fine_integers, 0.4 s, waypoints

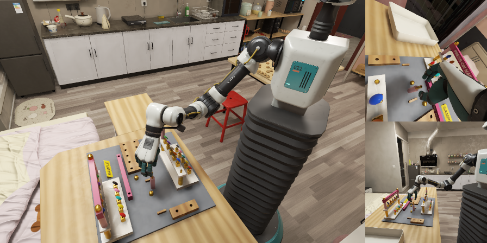R 533 -353 135, -1 0 -100, 96 27 -1, 34, tips 15 22 124, 24 71 125, 6 71 125, -10 40 66, -21 39 60. Base. Camera 929 23 801, -67 -42 -62, -56 83 5
53290,-35269,13544,-18950,-25038,110,3360,1464,2229,12437,2351,7094,12529,626,7085,12510,-996,4045,6584,-2112,3894,5977,0,0,0

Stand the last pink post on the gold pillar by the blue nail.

53154,-35460,5598,-18972,-25068,43,3367,1464,2197,12486,2347,7160,12488,624,7070,12506,-1001,4071,6490,-2088,3885,5985,-15,-11,0
